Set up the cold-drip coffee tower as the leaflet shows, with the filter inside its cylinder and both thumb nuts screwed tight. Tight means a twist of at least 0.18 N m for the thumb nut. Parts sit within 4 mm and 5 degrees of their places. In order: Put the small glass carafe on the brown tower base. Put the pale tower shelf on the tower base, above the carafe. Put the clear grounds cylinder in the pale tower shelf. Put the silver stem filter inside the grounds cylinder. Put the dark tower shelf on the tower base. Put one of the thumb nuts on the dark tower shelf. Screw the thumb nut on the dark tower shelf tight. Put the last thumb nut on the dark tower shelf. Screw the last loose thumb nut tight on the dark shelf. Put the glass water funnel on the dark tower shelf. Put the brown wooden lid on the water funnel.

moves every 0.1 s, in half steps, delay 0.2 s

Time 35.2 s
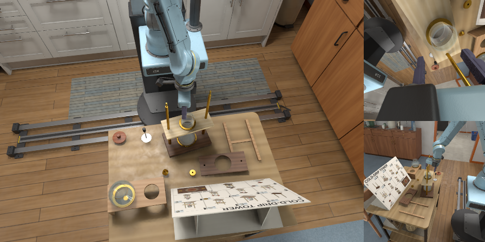C560 R497696385502599484490485402059e472582439

R437512516484566479500
R428526501489568477500
R424536492491572478500
R425548481491574478500
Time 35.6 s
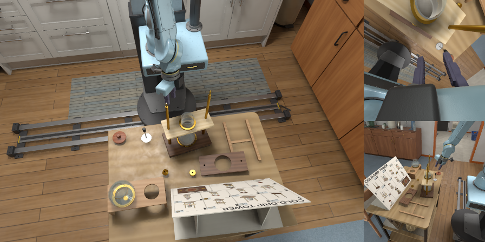C560 R484698389505595470442478421034e471579446

R433554474490572480500
R436558471489574481500
R444560468488572483500
R457564466488568483500
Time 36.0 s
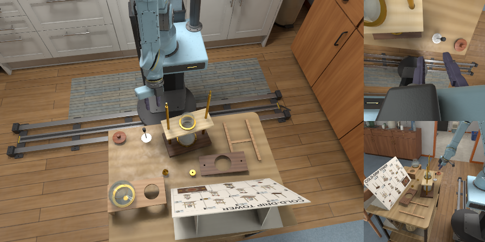C560 R469709385501592461407487467034e470586433

R467562466487562485500
R479550474490548488500
R491532482495532491500
R497514492498516495500
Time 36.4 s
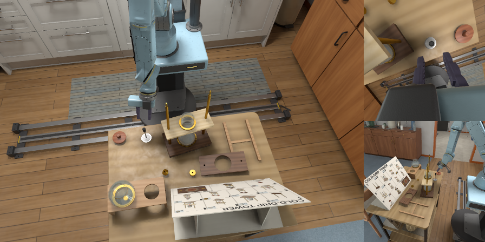C560 R461722378492589454401497512034e469597418

hold
hold
hold
R500502500
